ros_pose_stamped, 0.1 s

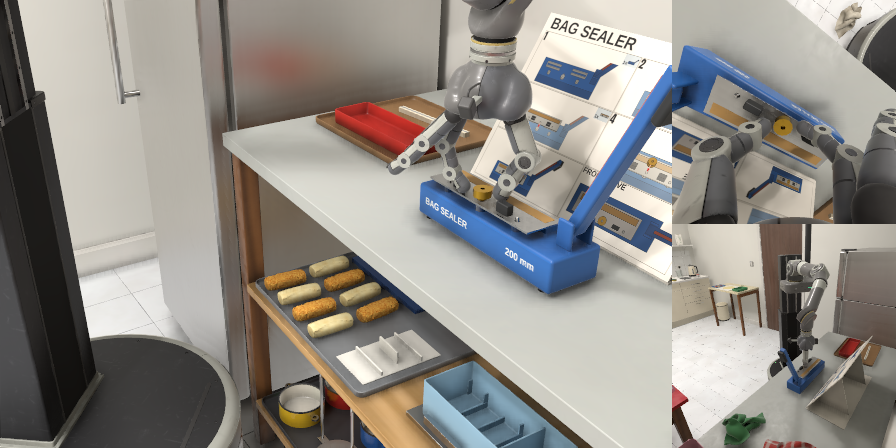R 743 -175 97, 0 0 -100, -91 41 0, 34, tips 0 -29 176, 30 122 159, 0 28 178, -30 124 157. Base. Camera 666 -1195 547, -11 88 -46, 99 12 -1
pose: {position: {x: 0.7433, y: -0.1748, z: 0.0972}, orientation: {x: 0.545, y: -0.838, z: 0.000, w: 0.000}}
gripper: {position: 0.0336}
thumb: {thumb_x: 0.0000, thumb_y: -0.0294, thumb_z: 0.1758}
index: {index_x: 0.0303, index_y: 0.1222, index_z: 0.1592}
middle: {middle_x: 0.0000, middle_y: 0.0275, middle_z: 0.1779}
ring: {ring_x: -0.0303, ring_y: 0.1243, ring_z: 0.1571}
base: {forward: 0.0000, left: 0.0000, turn_left: 0.000}

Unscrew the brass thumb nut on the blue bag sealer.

pose: {position: {x: 0.7434, y: -0.1748, z: 0.0981}, orientation: {x: 0.549, y: -0.836, z: 0.000, w: 0.000}}
gripper: {position: 0.0269}
thumb: {thumb_x: 0.0000, thumb_y: -0.0244, thumb_z: 0.1758}
index: {index_x: 0.0303, index_y: 0.1252, index_z: 0.1572}
middle: {middle_x: 0.0000, middle_y: 0.0225, middle_z: 0.1779}
ring: {ring_x: -0.0303, ring_y: 0.1233, ring_z: 0.1573}
base: {forward: 0.0001, left: 0.0000, turn_left: 0.000}
